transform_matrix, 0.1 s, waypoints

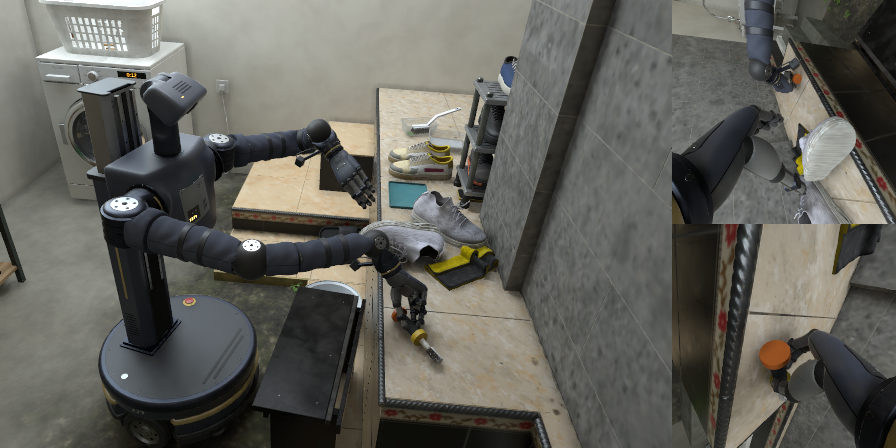R 776 -104 698, 36 -71 -61, 63 67 -40, 22, tips 16 28 124, 24 65 125, 6 64 126, -10 42 56, -22 41 51. L 553 199 870, 62 29 -73, -42 91 1, 96, tips 15 12 123, 21 -106 124, 4 -107 125, -12 -107 122, -27 -101 104. Base. Camera 827 -1069 1564, -22 82 -53, 95 30 6
right matrix: -0.691 0.628 0.358 0.776 0.240 0.667 -0.706 -0.104 -0.682 -0.402 -0.611 0.698; gripper: 0.022; thumb: 0.016 0.028 0.124; index: 0.024 0.065 0.125; middle: 0.006 0.064 0.126; ring: -0.010 0.042 0.056; little: -0.022 0.041 0.051
left matrix: -0.668 -0.417 0.616 0.553 -0.300 0.909 0.290 0.199 -0.681 0.009 -0.732 0.870; gripper: 0.096; thumb: 0.015 0.012 0.123; index: 0.021 -0.106 0.124; middle: 0.004 -0.107 0.125; ring: -0.012 -0.107 0.122; little: -0.027 -0.101 0.104
base: 0.000 0.000 0.000

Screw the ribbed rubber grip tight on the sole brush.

right matrix: -0.646 0.642 0.412 0.777 0.230 0.679 -0.697 -0.105 -0.728 -0.356 -0.587 0.698; gripper: 0.028; thumb: 0.016 0.024 0.124; index: 0.024 0.069 0.125; middle: 0.006 0.068 0.126; ring: -0.010 0.041 0.056; little: -0.021 0.041 0.051
left matrix: -0.668 -0.417 0.616 0.553 -0.300 0.909 0.290 0.198 -0.681 0.009 -0.732 0.870; ring: -0.012 -0.108 0.122; little: -0.028 -0.104 0.102
